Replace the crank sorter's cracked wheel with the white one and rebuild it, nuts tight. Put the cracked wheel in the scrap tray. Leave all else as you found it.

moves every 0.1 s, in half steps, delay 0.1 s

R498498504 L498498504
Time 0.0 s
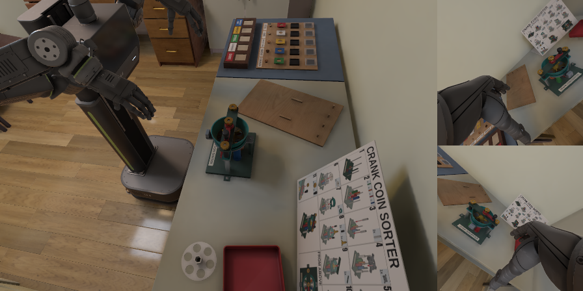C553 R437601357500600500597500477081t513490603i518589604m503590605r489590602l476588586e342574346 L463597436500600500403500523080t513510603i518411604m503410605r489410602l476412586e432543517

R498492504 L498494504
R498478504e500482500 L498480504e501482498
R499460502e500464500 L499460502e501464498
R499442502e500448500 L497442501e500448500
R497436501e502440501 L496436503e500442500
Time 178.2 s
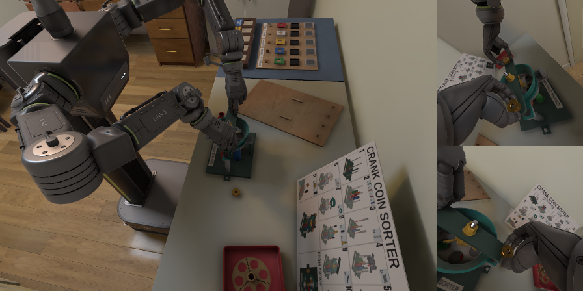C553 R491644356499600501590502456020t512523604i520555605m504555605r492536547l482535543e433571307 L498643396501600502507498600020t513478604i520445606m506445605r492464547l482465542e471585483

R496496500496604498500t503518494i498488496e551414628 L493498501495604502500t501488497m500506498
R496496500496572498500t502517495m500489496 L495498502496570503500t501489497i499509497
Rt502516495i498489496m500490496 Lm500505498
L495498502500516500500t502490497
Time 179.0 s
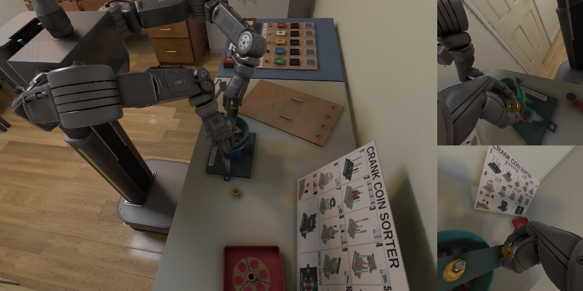C553 R491643356500600500553500415020t512522604i520555605m504555605r492536547l482535543e440560323 L498643396500600499560501580019t512478604i520445606m505446605r492464547l482465542e474592475

Lt504478493
Rt501512497i499492498m500493498e501496507 Lt503484496i498510497m500507498
R496498500500498500500t500504499i500497499m500498499 L495498502500496500500t501495499i499504499m500503499
R496498500500494500500t500499500i500501500m500501500e499488513 L496498503500494500500t500501500i500499500m499500500
R497498501500492500500t500499500i499501500m500501500e497484512 L496498503500490500500t500501500i500499500m500499500
R497498501498486499500t500498500i499502500m500501500e495482511 L497498501502486501500t501501500i500498500m500498500
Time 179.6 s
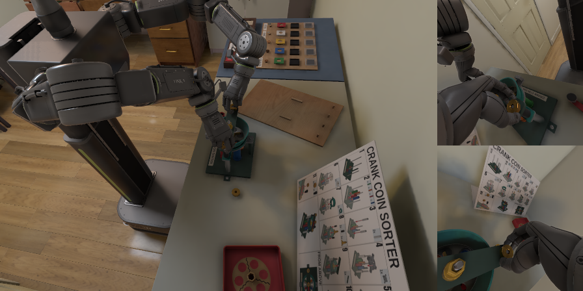C553 R491643356500600500554500416023t512521604i521556606m504557606r492536547l482535543e439558325 L498643396500600499559501581023t511480604i520444606m504445606r492464547l482465542e474592475

R497498501498468499500t500498500i500502500m500502500 L497498501502468501500t501502500i500498500m500498500
R497498501500444500500t500496500i500504500m500504500 L497498501500444500500t501504499i500496499m500496499
R497500501500414500500t500497500e466520427 L497498501500412500500
R497500501502392501500i500502500r500500501l500500501e450556384 L497498501500388500500t500501500i500497500r500500501l500500501
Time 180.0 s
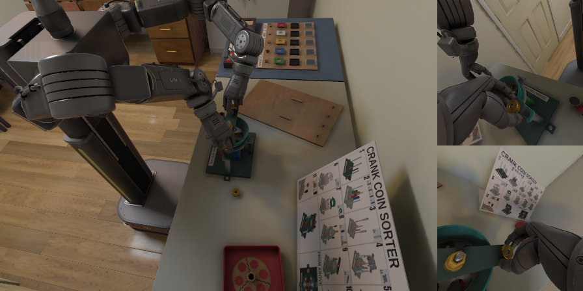C553 R491643356500600500569500427029t512518604i520560606m504560606r492536547l482535543e436557321 L498643396500600500542500591029t512483604i520441605m505441605r492464547l482465542e472590480

R496498500500382500500r500499503l501498502e441588366 L496498498500378500500r500501503l501501504
R497498496501380498500m501500500l501498505e433590374 L496496498498378499500l500501503
R498498495501384498500r500499505l500499503e436580397 L495498497497382501500r500502505e480400491
R498498495501386498500r500499504l500500502 L494498499497386501500r500501504l500500501e490444489
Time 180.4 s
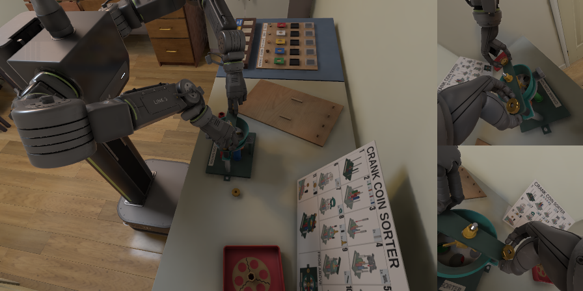C553 R490643357498600500598502481031t512517604i520561606m505561606r492535550l482533546e427569302 L498643396501600502479499598031t512483604i520439605m505440605r492465550l482466546e469575484

R499498497501388498500t500501500r500499504l500500501e451546444 L496498500496388500500r500501504l500500501
R500498500502384496500r500500502l500500501 L500498500496382498500r500500502l500500501
R502496501504384497500r500500502l500500501e477548469 L502498501496376498500m501500500l500500501
R502496501504390497500m500500499l500500501 L503498499496370498500l501500501
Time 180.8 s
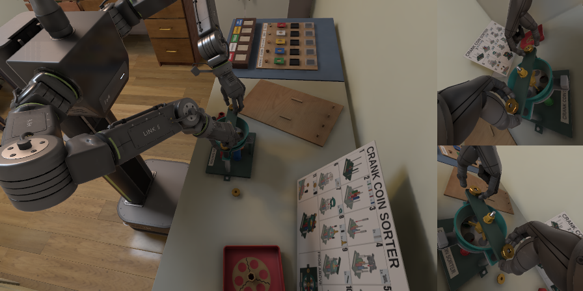C553 R490644356498600499591502541031t512518604i520561606m505561606r492534555l482533548e420575295 L497643396499600501427499569031t512483604i520439605m505439605r492466554l481466547e469572480

R502496501504404497500l501499502 L501496498499364497500l501500501e512478399
R502496501504432497500 L501498498501362498500e497444364
R499496502504460497500l500500501 L499496502501362498500l500500501e482426346
L499494502502374496500e473432355
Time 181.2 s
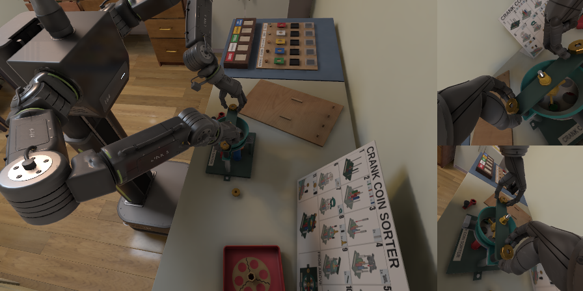C553 R491643356499600500562501579031t512518604i520561606m505561605r492534556l482532550e421582293 L498644395498600499400499504031t512483604i520439606m506439605r492466554l482466548e470566463

L498494504504392497500l500500501e469448373
L496496503503426499500r500500501
hold
L498498504500482500500l500500501
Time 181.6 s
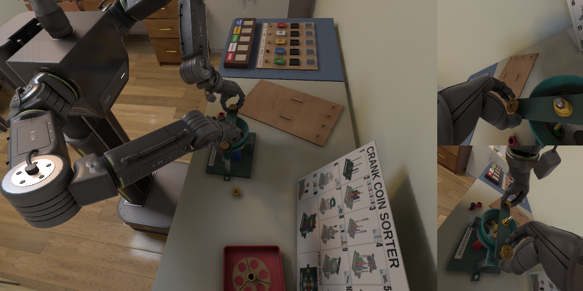C553 R490643356500600501558500582031t512518604i520561606m505561605r492534556l482533550e421582293 L498643395500600499412500452031t512483604i520439606m506439605r492466555l482466549e466559448

Le494496489
hold
L497498501l500501501
hold
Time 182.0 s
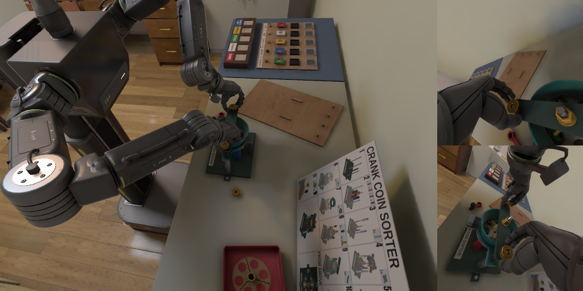C553 R491643356500600500558500582031t512518604i520561606m505561605r492534556l482533550e420582293 L498643396500600499415500448031t512483604i520439606m506439605r492466555l482467550e465559447

Rt500502500i500497499m500499500 Lt501498500i500503500m500502500
R498500504500502500500t500505500i500494499m500496500 L499500502500502500500t500495500i500506500m500504500
R498500504498506499500i500495500 L498500504500506500500i500506499m500504500
R496500503498508499500t500504500i500496500m500496500 L498500504500508500500t500496500m500504500
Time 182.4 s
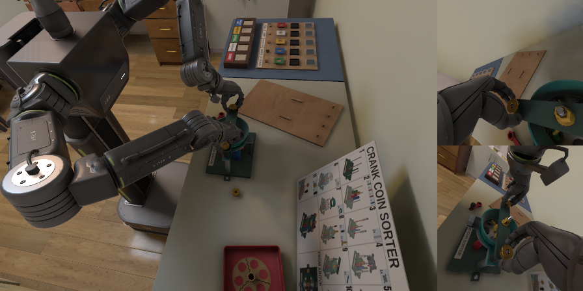C553 R491643356500600501558500581025t512521604i520557605m505559605r492534556l482533550e420582293 L498643395500600499415500448025t512480604i520443606m506442605r492466555l482467550e465559447

R497498501500510500500t501500500i500501500m500501500 L496498503500510500500t500501500i499501500m499500500
R497498501500510500500t501511498i499496499m500496499r500500499l500500499 L497498501500510500500t501490498i499506499m499504499r500500499l501500499
R497498501500512500500t503522492i498490497m499490496r500500497l500500498 L497498501500512500500t502478493i498512497m499509496r500500498l501500498
R498498504500524500500t504529488i498485495m499486494l501500498 L497498501500530500500t503471488i498516494m500514494r500500497
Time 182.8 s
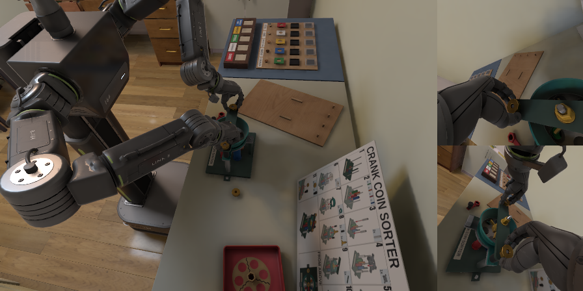C553 R491643356500600500562500578022t512523604i520557605m505557605r492534555l482533549e420581293 L498643395500600500412500452021t513478604i520444605m505443605r492466555l482467550e465558448

R498498504500542500500r500500497l501501498 L498498504500552500500l501500498
R498498504500566500500t503527488i498484494m500486494l501501498 L498498504500582500500t502472488i498517494m500515494r500500498l501500498e513508577
R498498504500586500500i497484495m500486495r500500498l500500498e505474509 L498498504498608499500r500500498l500500498
R500498504500590500500t503521492i497488496m500489496r500500498l500500498 L498498504498624499500t502473489i497516495m499514494r500500498l500500498e514526621
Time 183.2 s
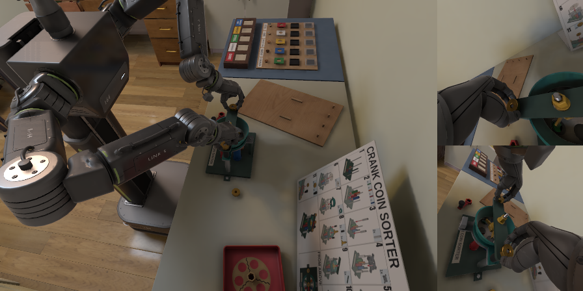C553 R490643356499600500579501562019t511525604i521556605m505557604r492534552l483534546e419577294 L498643395500600500402500480019t513476604i521445605m505444605r492466552l483467547e466559457

R501498503501582498500t504517494i497490497m500490497r500500498l500500498 L496498503498634499500t502475490i497514495m499512495r500500498l500500498e510536626
R502498501501558498500t505516495m500491497r500500498 L496498503498636499500t501478492i498512496m500510496r500500498e506546620
Ri498491498r500501498l500501498 L496498503498636499500t500481494i498511497m500509497r500500498l500499498e503554612
L496500503498632499500t499483494e502554585
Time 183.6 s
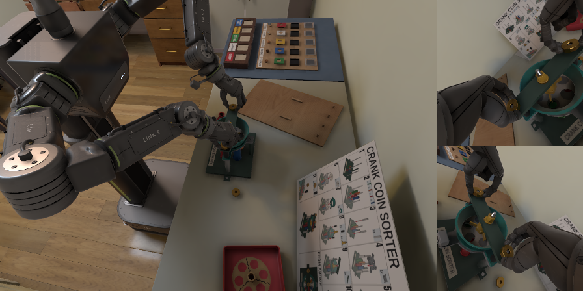C553 R491643356500600500597500526020t511523604i520555605m505556605r492534549l482534544e421577295 L498643396499600500412499548019t513476604i520445605m505444605r492466549l483467545e467564475

Rt505520493i498490497m500491497 L497498501496624498500t499485495i498511497m500509497r499499499
R498498499t506523492r499501499 L498498499496614498500t499486496l500499499e510578549
Ri498489497m500490497 L498498499495602497500t499484495i499513496m500510496r500499499
Rt506524491m499490496 L498498499496580498500t499481493i499514495m500511496r500499499
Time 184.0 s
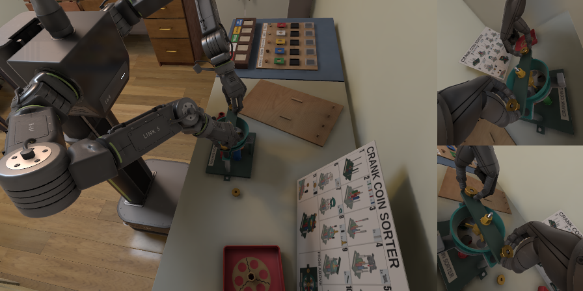C553 R491643356500600500598500522020t511523604i520555605m505556605r492535548l482535543e421577295 L498643396500600501460499592020t514477604i520444606m505444605r491466548l482466543e469574484

Rr500501499 L497498501496550500500t497480493i499513496m500509497r500499499l500499499
Rt505522492 L496498500497526501500r500499499
Rt505521493i498490497m500492497 Lt495479493
Lt495480493
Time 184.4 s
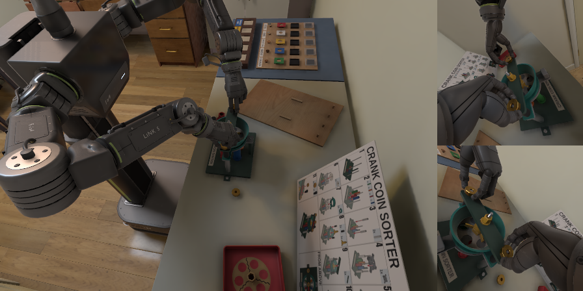C553 R491643356500600500598500522020t511523604i520555605m504556605r492536547l482535543e421577295 L498643396500600499487501599020t516477604i520444606m504445605r492464547l482465542e469581486

Rt505520493 Lt494481493m501508497
Rt505519494i498491497m500493497 Li498512496
hold
Rt505518494 Lt498482494m501507497
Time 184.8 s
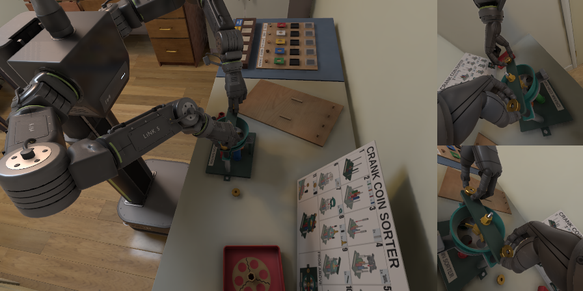C553 R491643356500600500598500522020t512523604i520555605m505556605r492536547l482535543e421577295 L498643396500600499488501599020t512477604i520444606m505445605r492464547l482465542e469581486

R497498501500524500500t505519494 L496498500500524500500t498483494
R497500501500568500500t505520493 L496498500503568499500t498482494
R497498501500586500500t505521493i498490497m500492497e545492536 L496498500500586500500
R498498499498570499500t505522492i498488496m500490496 L494498499497570501500
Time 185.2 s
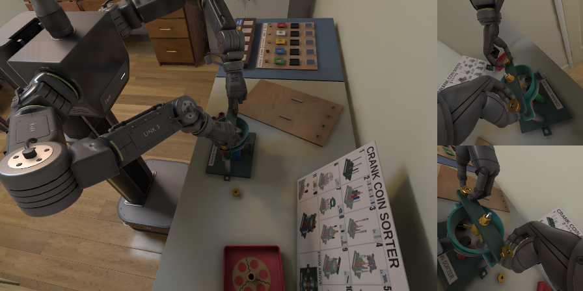C553 R491643356499600500600501505020t511524604i520556605m505556605r492536547l482535543e425577297 L498643396501600500504500600020t512477604i520444606m505445605r492464547l482465542e471586484

Rt506524491i498487496m500489496 L493498501497540501500
Lt498481493i498513496m500507497
Rt507525491 Lt497480493
Rt507524491i498489496 L494498499i498514496m500508497
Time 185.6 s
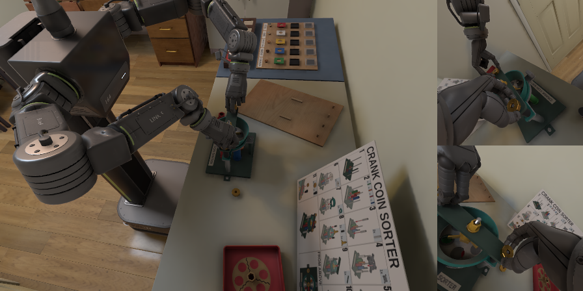C553 R491643356500600500598500482019t510523604i521555605m505556605r492536547l482535543e427575300 L498643396500600499527501596019t513477604i520444605m505445605r492464547l482465542e472590482

Rt508522492m499491496 Lt497479493
Rt508521493i497490497m499491497
Rt508520493
R498498499502526501500m500492497 L496498500500522500500t497481493i499513496
R497500501502568501500e543468553 L496498500501560498500e513518453
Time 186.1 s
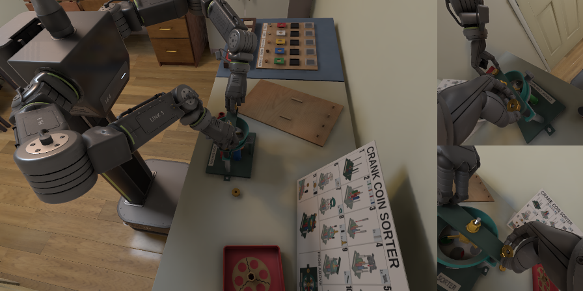C553 R491643356500600499598500481020t511523604i520555605m505556605r492536547l482535543e428575300 L498643396500600499528501596019t513477604i520444606m504445605r492464547l482465542e472590482

R497498501500586500500e554450574 L494498499500574500500t496482494m501507497
R497498501498568499500 L494498499500560500500
L493498501t494483494i498511497m501506498
hold
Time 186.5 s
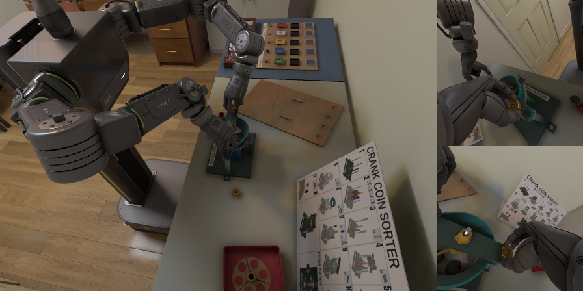C553 R491643356500600500585500447020t509523604i520555605m505556605r492536547l482535543e434569309 L498643396500600499556501583019t515477604i521445605m504445605r492464547l482465542e474592475

R496498500500506500500t511519494 Lt492483494i498510497
hold
R497498501
hold
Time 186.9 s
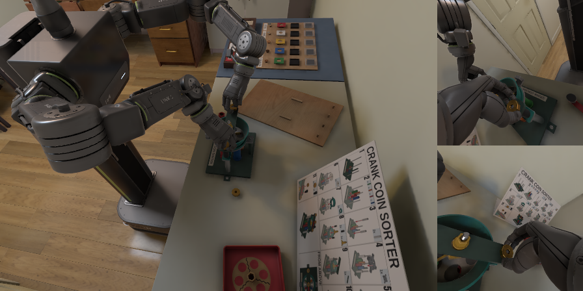C553 R491643356500600500583500444020t509524604i520555605m505556605r492536547l482535543e434569309 L498643396500600499559501581020t514478604i520445605m505445605r492464547l482465542e474592475

Rt512519493 Lt492484494i499509497m501506497
hold
Rt513520493 Lm501506498
Rt513522493i498488496m499490497 L498500499t493478492i499511496m500508497
Rt513523492 Lt494475491i499512496m500509497
Lt494474490
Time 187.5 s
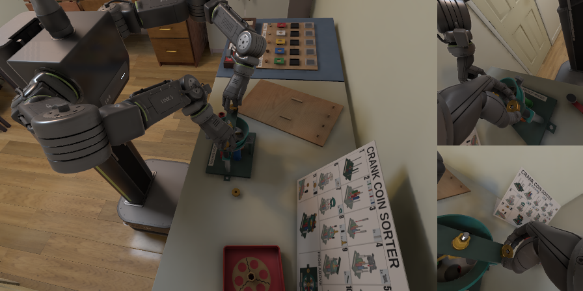C553 R491643356500600500583500444020t509524604i520555605m505556605r492536547l482535543e434569309 L498643396500600499559501581020t514478604i520446605m506445605r492464547l482465542e474592475

Rt513521493 Lt494475490
Rt513519493i498489496m500491496 Lt493476491
Rt512518494m500492497 Lt493478492i498511497m499508497
Rt512517495i498490497
R497498501500510500500t513519494i498489497e507490514 Lt492480493i499509497m500507498
R497500501500548500500t513520493i498488496m499491496e526460558 Lt492481493i499509497
R497500501500584500500e539436600 Lt492482494m500506498
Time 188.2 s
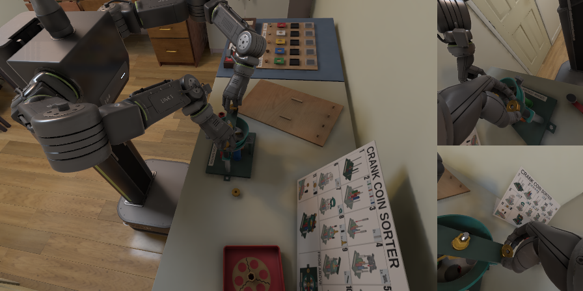C553 R490643356500600500580500440020t510524604i520556605m505556605r492536547l482535543e435568311 L498643396500600499559501581020t513478604i520446605m506445605r492464547l482465542e474592475

R499498502500582500500e538442599 L498500499t493482494i499508498
R499498502498556499500t513522492i498487496m500491497 Lt493483494i499507498m500505498
Rt513524491i497485495m500490497
Rt505524491i497485495m501488496
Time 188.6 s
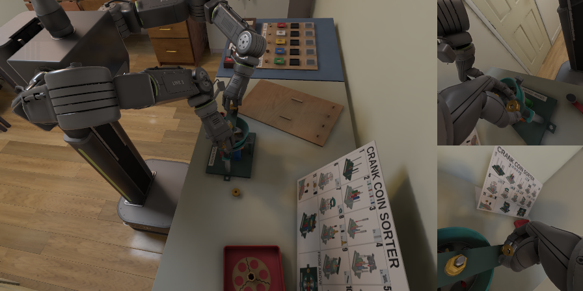C553 R491643356500600500555500416019t516524604i520556605m504557605r492536547l482535543e439560323 L498643396500600499559501581020t513478604i521446605m505445605r492464547l482465542e474592475

Rt505523491 Lt493480493i498510497m500508497
R496498498t505523491i498486495 Lt494478492
Rt505522492m500489496 Li498511497
Rt504520493i498487496
Rt503515495i498490497m500492497 Lt495483495i499508498m500506498
R496496498t501505499i499497499m500497499 L499498497t498494498i500503499m500502499
Rt500499500i500501500m500501500e498490508 L499496497t500501500i500499500m500499500
Ri500501500m500501500 Lt499501500i500499500
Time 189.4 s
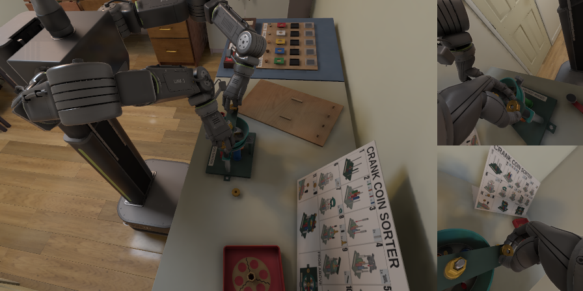C553 R491643356500600500554500416021t515523604i521556605m505557605r492536547l482535543e440560324 L498643396500600499559501581021t514479604i520445606m505445605r492464547l482465542e474592475

R498494499t501499500i499502500m500502500 L498494499t498501500i500498500m500498500
R498480499t501498500i499502500m500502500e494478513 L496480503t498502500i500498500m500497500
R499466497t500494500i499505500m500505500r500499501l500500501e486464516 L494466504t498505500i500493500m500494500r500501501l500501501
R498462495500496500500t498488500i500511500m500510500l500498502e482464511 L491462509500498500500t499511500i500488500m500489501r500501503l501502502
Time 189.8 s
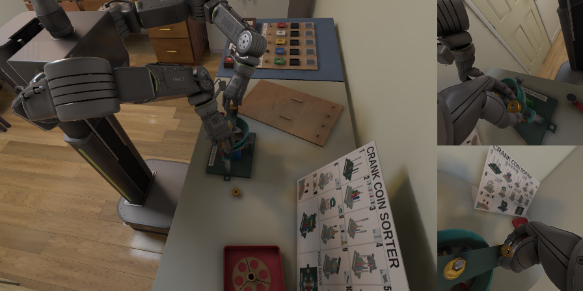C553 R491642356500600500553500415026t516521605i520559605m505560605r492536547l482535543e438556326 L498642396500600499559501581027t513482604i520443606m505442605r492464547l482465542e474591475

R500466491500490500500t498485500i500515500m500514500r500499505l500499504 L489468515500492500500t499513500i500486500m500487501r500501506l500501503
R501478489500478500500t498488500i500511500r500499504l500499503 L491480515500480500500t500509500m500490500r500501505l500501503
R502486486500468500500 L493488514500468500500l500501505
R502494486500458500500r500499503l500500501 L492494512500458500500r500500502
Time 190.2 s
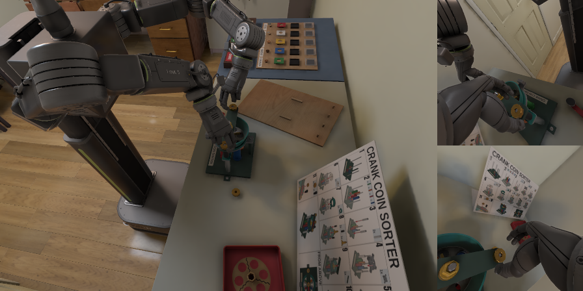C553 R491637355500600500559500419056t514506605i520574605m505574605r492534551l482533547e435553324 L497637397500600499554501584053t513494605i520428606m505428605r492466552l482467546e473589479

R501496483500452500500t499499500l500500501 L491494514500452500500r500500502
R502498481500448500500r500499502l501500501e472520441 L490496517500448500500e482476549
R503498479501446498500r500500502l501500501e469538424 L488498521500446500500r500500502l500500501
R503500479501446498500l500500501e470556418 L487498523500446500500
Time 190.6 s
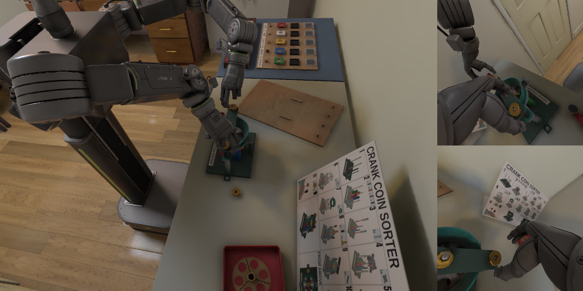C553 R492637352499600500577501437058t513504605i520574605m505574605r492533554l482533548e430555315 L496637400500600500531500595055t513495605i520427606m505427605r492466554l482467549e470586487

R504502478501448498500l500500501e467568414 L486500525499446502500
R503502479500452500500l500500501e469566426 L486500525499446502500
R502502481500456500500l500500501e470562437 L486500525499446502500
R503506484500462500500e474556448 L485500524500446500500
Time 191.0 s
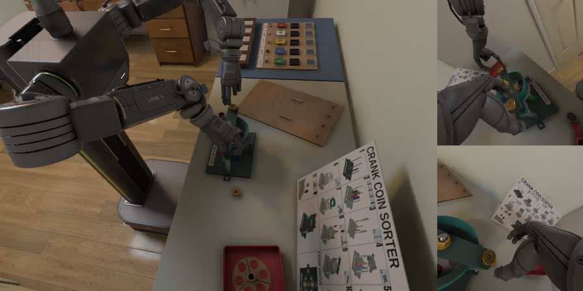C553 R493637349499600500592501461058t513504605i520574605m505574605r492533555l482533549e425564303 L494637403500600500502500600055t513495605i520427606m505427605r492466556l482467550e466581494

R502512486501468498500 L486500525500446500500
R502516486501472498500 L486500525500446500500
R501520487501474498500 L486500525500446500500
R501530487500470500500 L487500523500448500500
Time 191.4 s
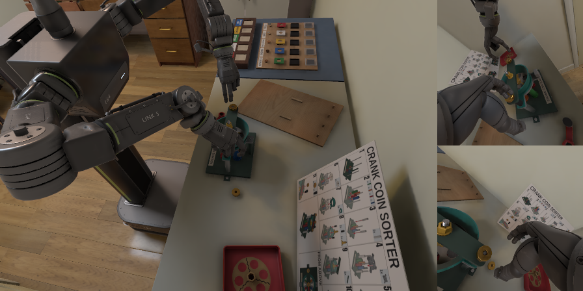C553 R493639347500600500597500478058t513504605i520574605m505574605r492533555l482533549e422570297 L493637407500600500473500596055t513495605i520427606m505427605r492466556l482467550e462575498

R502542486500462500500e485540475 L487500523500448500500
R502552481500454500500e482552472 L488504521499452502500
R503558479501450498500 L489508519499458502500
R504562478501448498500 L490516517500462500500
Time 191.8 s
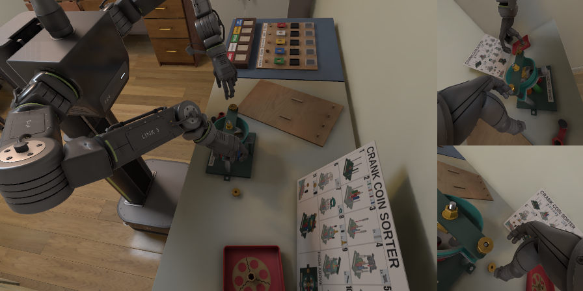C553 R494645344499600500600501498058t513504605i520574605m505574605r492533555l482533549e419577294 L491638411500600500448500586055t513495605i520427606m505427605r492466556l482467550e460572501

R504562478501448498500e490550484 L490524517500464500500
R504562478500448500500e494542489 L490528517500468500500
R506562478500448500500e494548489 L491530515500468500500
R504562478499448497500e499546493 L491540515500466500500
